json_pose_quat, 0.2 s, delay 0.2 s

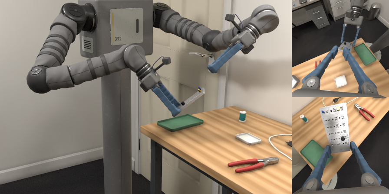R 539 -86 118, 50 44 -75, 69 -72 4, 69. L 629 6 273, -28 -70 -66, -80 55 -24, 18. Camera 1451 -921 522, -76 58 -28, 61 80 0
{"right": {"position": [0.539, -0.086, 0.118], "rotation": [0.114, -0.865, -0.354, -0.337], "gripper": 0.069}, "left": {"position": [0.629, 0.006, 0.273], "rotation": [0.298, 0.381, -0.828, 0.283], "gripper": 0.018}}

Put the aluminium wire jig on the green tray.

{"right": {"position": [0.508, -0.061, 0.108], "rotation": [0.052, -0.852, -0.455, -0.254], "gripper": 0.059}, "left": {"position": [0.641, 0.037, 0.292], "gripper": 0.070}}
